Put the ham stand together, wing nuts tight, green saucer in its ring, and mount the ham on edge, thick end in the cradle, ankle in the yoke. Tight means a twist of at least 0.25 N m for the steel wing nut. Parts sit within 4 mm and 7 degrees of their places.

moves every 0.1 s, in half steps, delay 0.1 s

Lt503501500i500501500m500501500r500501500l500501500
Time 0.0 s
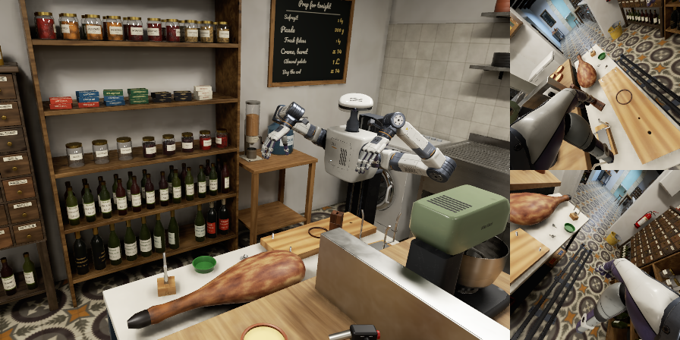C520 R531630661500600500416500446096t515488623i521606624m504606625r487607622l472604602e542602755 L625627616500600500584500554096t515512623i521394624m504394625r487393622l472396602e710630628

Lt500501500m500515501r500510502l500510505
Lt499500500i501514503m500516501r499516503l497514506
Li502516504m499513502r497516502l496514506
Li503516503m499516499r497516501l497515504
Li502517501m500516498r499516500l498515503
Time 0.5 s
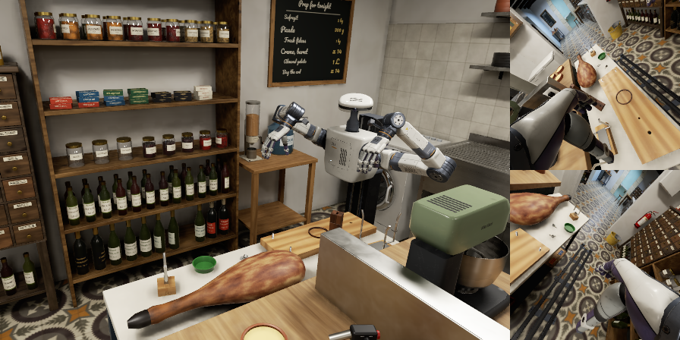C520 R531630661500600500416500446096t515488623i521606624m504606625r487607622l472604602e542602755 L625627616500600500584500554087t515512623i523409628m503411627r485410624l468411609e710630628

Li501517500m501515497r500516499l500515502
Li500516499m501515496r501515498l502514501
Li499516498m501514495r502515497l504513500
Li498516497m501514494r502515496l505513499
Li498515496m500513493r502514495l505513498
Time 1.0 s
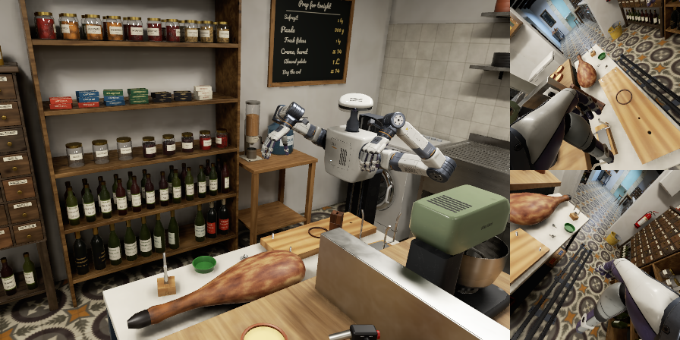C520 R531630661500600500416500446096t515488623i521606624m504606625r487607622l472604602e542602755 L625627616500600500584500554061t515512623i524435627m505437621r486436622l470435612e710630628

Li498515495m500513493r502514494l505512497
Li498514494m500512492r502513493l505512496
Li498512494m501511491r502512492l505512495
R500498500 L500498500i499508495m501510491r502512491l504511494
R500490500e500490500 L500490500i499505496m501509490r501511491l504511493e500490500
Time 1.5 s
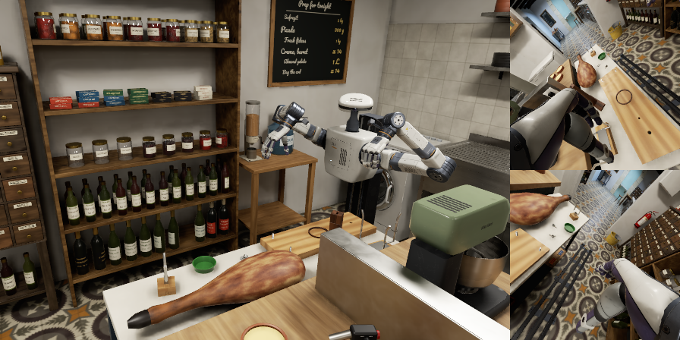C520 R531630661500600500416500446096t515488623i521606624m504606625r487607622l472604602e542602755 L625627616500600500584500554040t515512623i520458618m505457608r490458611l478455606e710630628

R500480500e500480500 L500480500i500504496m500509489r501510490l504510493e500480500
R500470500e500470500 L500472500i500503496m500508489r501509490l504508493e500472500
R500464500e500464500 L500464500i500503496m500507489r501508489l504505494e500464500
R500456500e502458499 L500454500i500503496m500506489r501508489l503503496e500454500
R500450500e504456498 L500450500i499502496m500503491r501505490l503502496e501450502
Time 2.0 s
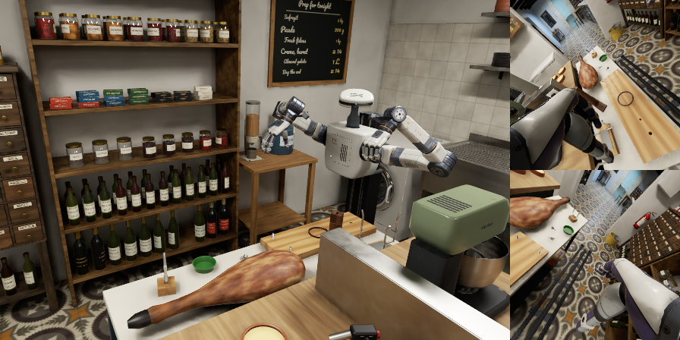C520 R531621661500600500416500446096t515488623i521606624m504606625r487607622l472604602e542594755 L625618616500600500584500554029t515512623i520465611m506471588r491474593l481470594e710621628

R500452500e502456499 L500452500i499502496m500501493r501503492l503501496e501452502
R502458499e500458500 L500458500i499502496m500499495r500501494e500458500
R502460499e500458500 L500460500i500502496m500499495r500501494l503500497e500462500
R500460500e500458500 L500460500i500502496m500499495r500500494l503500496e500460500
R500458500e500458500 L500458500i500502496m500498496r500500495e500458500
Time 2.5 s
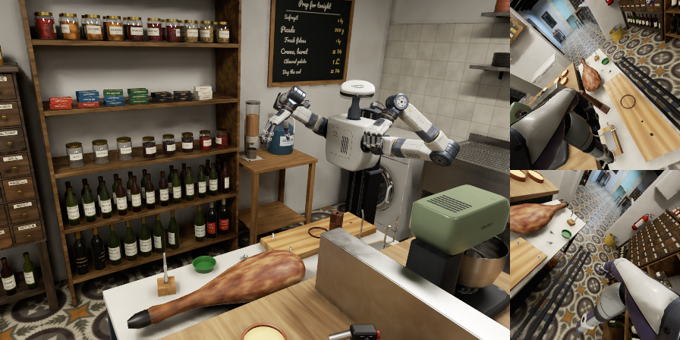C520 R531610661500600500416500446096t515488623i521606624m504606625r487607622l472604602e543585755 L625607616500600500584500554028t515512623i519468605m506471579r492477584l482472589e710611628

R500456500e500458500 L501456502i500501496m500498496r500499495l503500496e500458500
R500458500e498458501 L500460500i500501496m500498496r500499495l502500496e500460500
R500456500e500456500 L500456500i500501496m500498496r499499495l502500496e500456500
R500458500e500458500 L500458500i500501496m500497496r499499495l502500496e500458500
R500458500e500458500 L500458500i500501496m500497497r499499496l503500496e500456500
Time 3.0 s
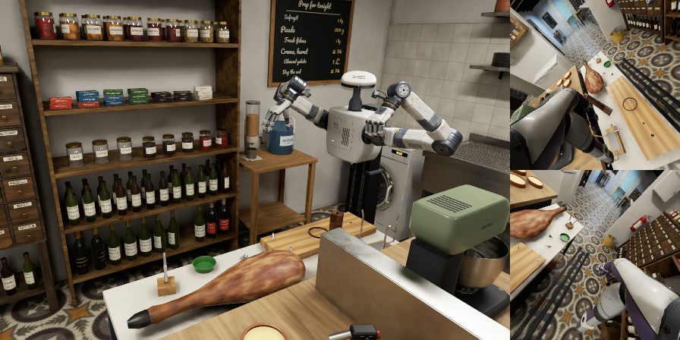C520 R531598661500600500416500446096t515488623i521606624m504606625r487607622l472604602e543573755 L625595616500600500584500554028t515512623i519470598m506468572r492475576l482473582e710599628

R500458500e500458500 L500458500i500500496m500497497r500498496l503500496e500458500
R500460500e498458501 L500458500i500500496m500497497r500498496l503500496e500460500
R500458500e500456500 L500458500i500500496m500497497r499498496l502499496e500458500
R500458500e500456500 L500458500i500500496m500497497r499498496l502499496e500458500
R500456500e500458500 L500456500i500500496m500497497r499498496l502499496e500456500
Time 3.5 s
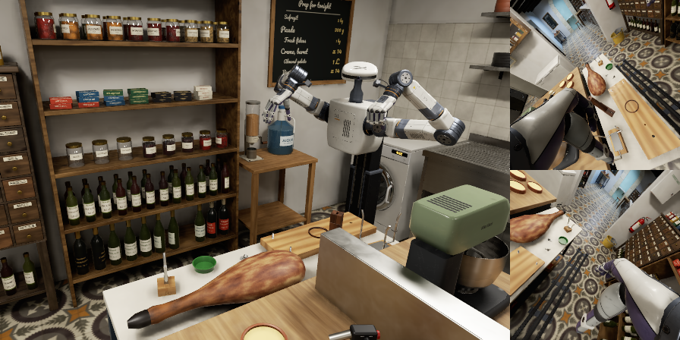C520 R531586661500600500416500446096t515488623i521606624m504606625r487607622l472604602e543561755 L625583616500600500584500554031t515512623i519471591m506463567r492472569l482473576e710588628

R500458500e500458500 L500458500i500500496r499497497l502499496e500458500
R500458500e500458500 L500458500i500500496r499497497l502499496e500458500
R500458500e500458500 L500458500i500499496r500497497l502499496e500458500
R500460500e500460500 L500460500i500499496r500497497l501499496e500460500
R500462500e498460501 L500462500i500499496r499497497l501499496e500462500
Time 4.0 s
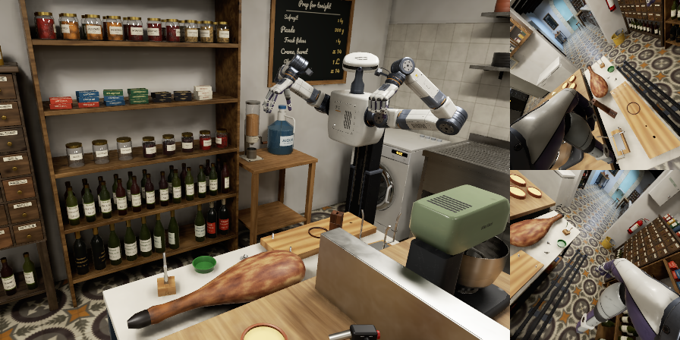C520 R531575661500600500416500446096t515488623i521606624m504606625r487607622l472604602e543550755 L625571616500600500584500554032t515512623i519470584m506460564r491467563l482472570e710576628

R500468500e496462502 L500470500i500499496r499497497l501499496e499470498
R500478500e496472502 L500478500i500499496r499497497l501498496e499478498
R500488500e498486501 L500488500i500499496l501498496
Li500499496l501498496
Li500498496r500499500l500498496
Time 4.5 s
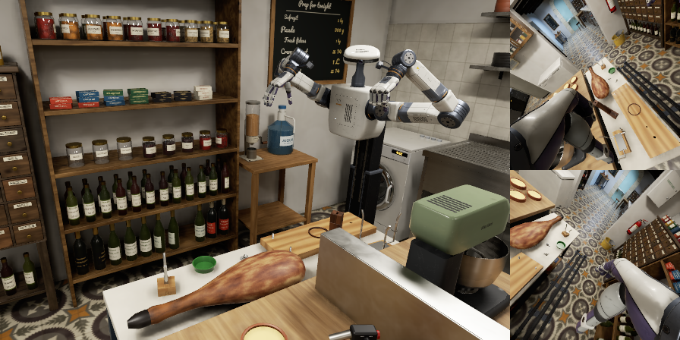C520 R531568661500600500416500446096t515488623i521606624m504606625r487607622l472604602e542541755 L625565616500600500584500554033t515512623i519468578m506460564r490463559l481470564e710569628

Li500498497
Li501498497l500498497
Li501498497l500498497
R500500500 Li500498497l500498497
Li500498497l500498497 B503500503
Li500498497l500497497 B506500508
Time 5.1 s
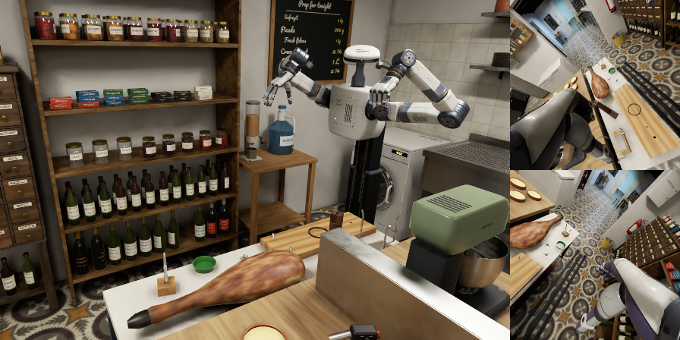C520 R531568661500600500416500446096t515488623i521606624m504606625r487607622l472604602e542541755 L625565616500600500584500554035t515512623i520465571m506460564r490462559l480466558e710569628

Li501498497 B510500512
Li500498497l500497498 B513500515
Li500497497 B517499519
Li500497497l500499499 B521499524
Li501497497 B524499528
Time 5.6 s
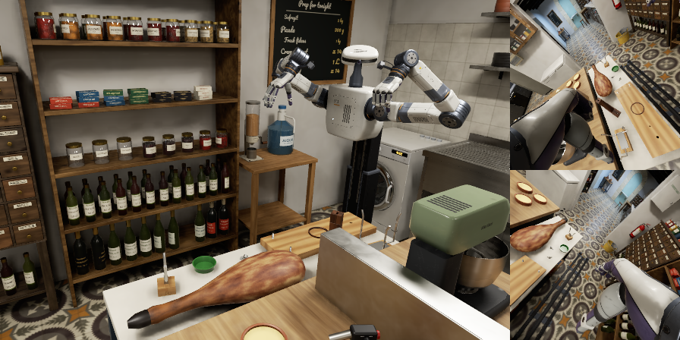C520 R531568652500600500419500442096t515488623i521606624m504606625r487607622l472604602e537541747 L627565612500600500581500558037t515512623i520461566m506460564r490462559l479462555e711569628

B527498531
B531497534
B535495537
B539494540
B543492544
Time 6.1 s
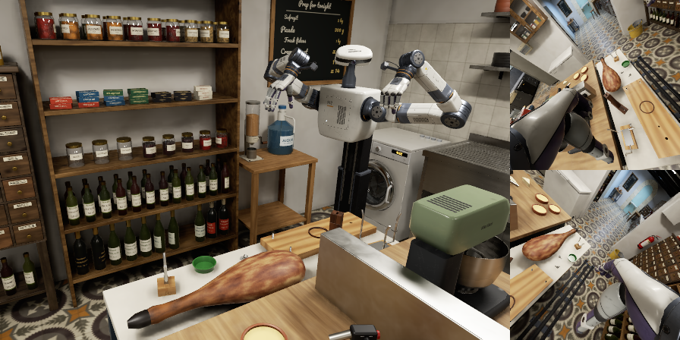C520 R531568630500600500427500432096t515488623i521606624m504606625r487607622l472604602e525541725 L632565602500600500574500568038t515512623i521458563m506460564r490462559l479462554e713569628

B546490547
B549488549
B552485552
B555481555
B557478556
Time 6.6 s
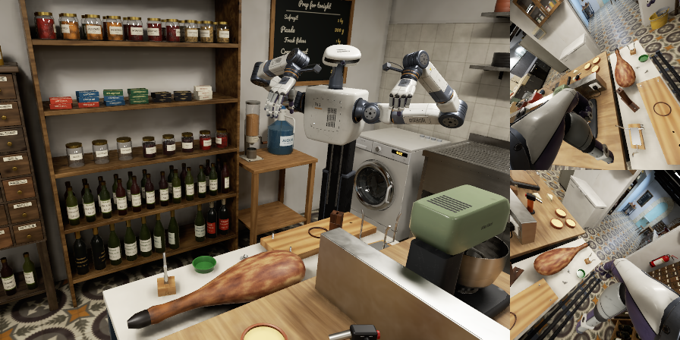C520 R531568599500600500440500420096t515488623i521606624m504606625r487607622l472604602e509541691 L635565590500600500560500580038t515512623i521458563m506460564r490462559l479462554e710569631

B559475558
B559471559
L499500498 B560467561
B561463562
B560460562
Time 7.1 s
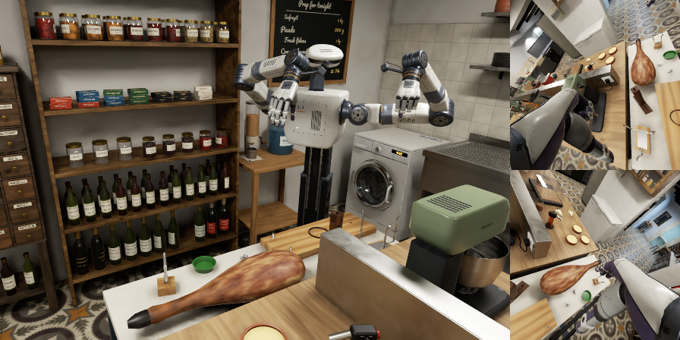C520 R532568566500600500460500408096t515488623i521606624m504606625r487607622l472604602e490541650 L636565580500600500540500592038t515512623i521458563m506460564r490462559l479462554e700569637

B558457562
B557453563
B554451563
B552448564
B549446563
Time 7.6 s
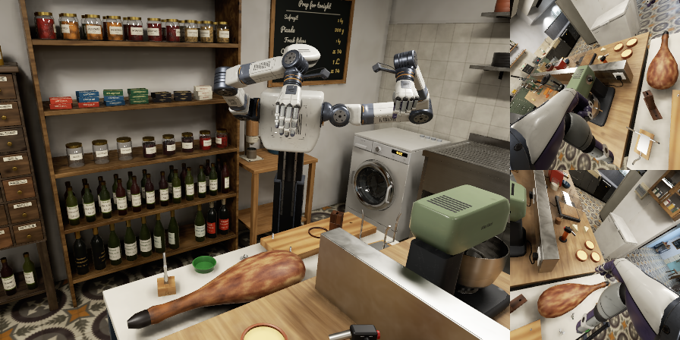C520 R534568537500600500483500401096t515488623i521606624m504606625r487607622l472604602e473541609 L631565576500600500517500599038t515512623i521458563m506460564r490462559l479462554e680569646

B545445561
B541445560
B537445559
B533445557
B529446555
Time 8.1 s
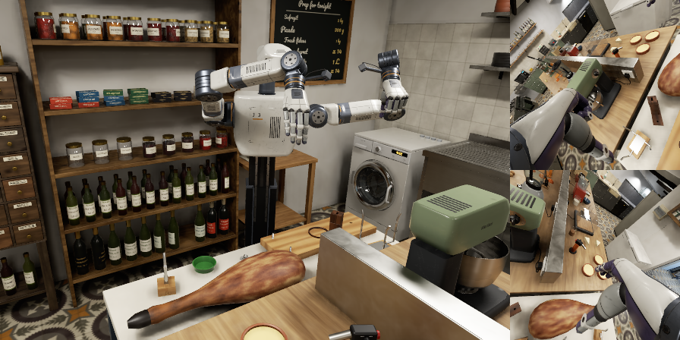C520 R538569517500600500507500400096t515488623i521606624m504606625r487607622l472604602e461541573 L623565578500600500494500600038t515512623i521458563m506460564r490462559l479462554e654569658

B525447554
B522450551
B519453549
B515456546
B512458543
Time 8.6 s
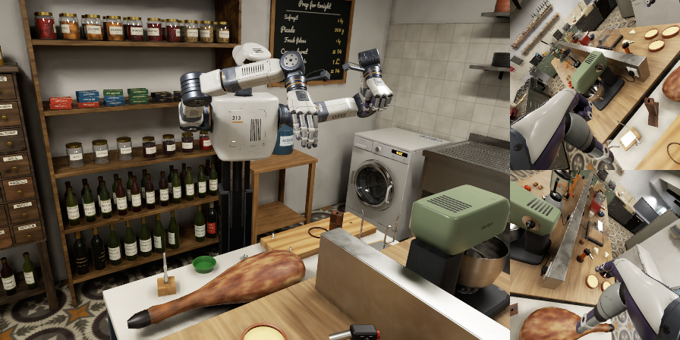C520 R541568509500600500527500404096t515488623i521606624m504606625r487607622l472604602e455541548 L612565586500600500473500596038t515512623i521458563m506460564r490462559l479462554e626569670

B510461540
B509465537
B506469533
B504473530
B504476526
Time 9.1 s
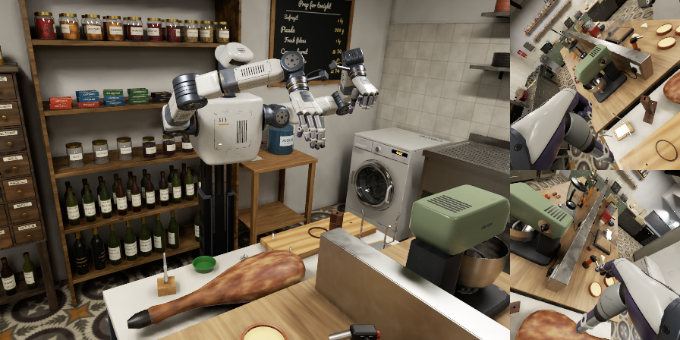C520 R544568508500600500541500409096t515488623i521606624m504606625r487607622l472604602e453541533 L602565594500600500459500591038t515512623i521458563m506460564r490462559l479462554e604569680

B503479523
B502483519
B501488514
B500491510
B500494506
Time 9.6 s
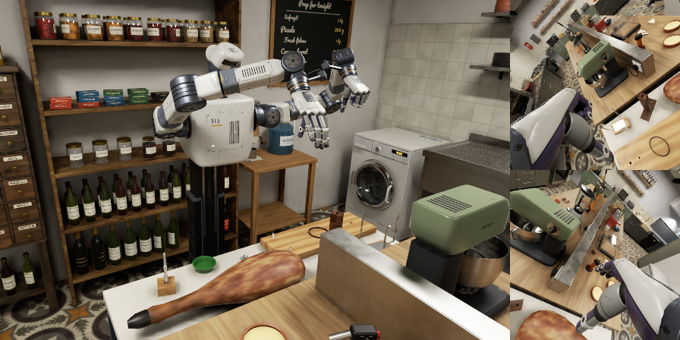C520 R545568509500600500548500412096t515488623i521606624m504606625r487607622l472604602e453541526 L597565600500600500452500588038t515512623i521458563m506460564r490462559l479462554e590569686

hold
hold
hold
R518534520500492500500t500511501i500489501m500488500r500488500l500491504 L522538496502514495500
R535568541500484500500 L543574493505528491500
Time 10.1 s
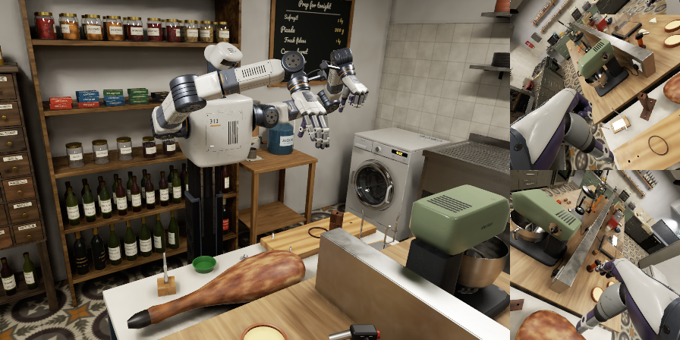C520 R546568509500600500549500413096t515488623i521606624m504606625r487607622l472604602e453541526 L596565600500600500451500587038t515512623i521458563m506460564r490462559l479462554e590569686

R545584549500482500500t500513501i500487500m500488500r500489500 L554590492505534491500
R547582548500482500500t500512500i500489500m500488500r500489500l501492503 L556592491504534489500
R543582548500482500500t500505500i500498500m500498500r500494500l501494503 L551592491505532487500
R538578548500482500500t501517499i500492500m500495499r500494500l500493502 L545588492504530485500
R536578549500480500500t500504500i500498500m500499500r500497500 L542588491503528483500
